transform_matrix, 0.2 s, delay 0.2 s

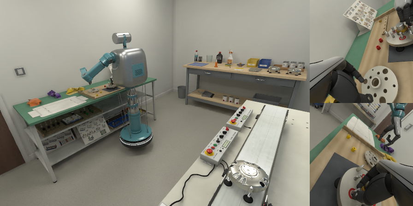R 395 -13 87, 0 0 -100, 34 94 0, 1, tips 15 36 125, 16 60 126, 6 44 67. L 500 277 143, -1 0 -100, -73 69 1, 19, tips 15 -23 124, 15 -72 125, 6 -44 74. Base. Camera -1534 1245 739, 62 -67 -41, -75 -66 -4
right matrix: -0.939 0.344 0.004 0.395 0.344 0.939 -0.001 -0.013 -0.004 0.001 -1.000 0.087; gripper: 0.001; thumb: 0.015 0.036 0.125; index: 0.016 0.060 0.126; middle: 0.006 0.044 0.067
left matrix: -0.687 -0.726 -0.008 0.500 -0.726 0.687 0.000 0.277 0.005 0.006 -1.000 0.143; gripper: 0.019; thumb: 0.015 -0.023 0.124; index: 0.015 -0.072 0.125; middle: 0.006 -0.044 0.074
base: 0.000 0.000 0.000

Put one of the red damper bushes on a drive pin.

right matrix: -0.931 0.366 0.004 0.396 0.366 0.931 -0.001 -0.027 -0.005 0.001 -1.000 0.115; gripper: 0.008; thumb: 0.015 0.029 0.125; index: 0.016 0.064 0.126; middle: 0.006 0.043 0.071
left matrix: -0.669 -0.743 -0.004 0.524 -0.743 0.669 -0.002 0.185 0.004 0.002 -1.000 0.117; gripper: 0.021; thumb: 0.015 -0.022 0.124; index: 0.015 -0.073 0.125; middle: 0.006 -0.044 0.075
